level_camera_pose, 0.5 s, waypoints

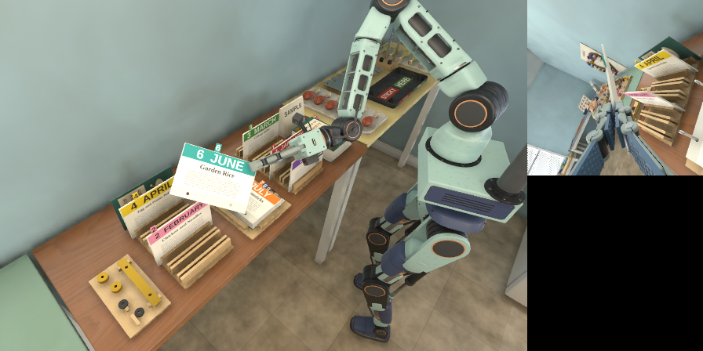R -7 526 585, -89 11 -44, -23 72 65, 3. Base. Camera 744, 2 69 72, 100 -2 0
R498631396411511456477572565003 B500500500

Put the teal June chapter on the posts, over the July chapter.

R510644407401499487495596529000
